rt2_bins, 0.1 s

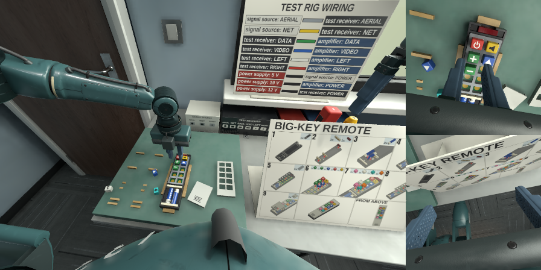R 379 -307 346, 1 1 -100, 0 -100 -1, 110. L 423 141 95, 0 0 -100, -1 -100 0, 24. Base. Camera 111 10 496, 72 9 -68, 12 -99 0

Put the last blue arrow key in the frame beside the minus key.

0 128 128 128 128 128 128 0 127 129 128 128 128 130 199 128 128 128
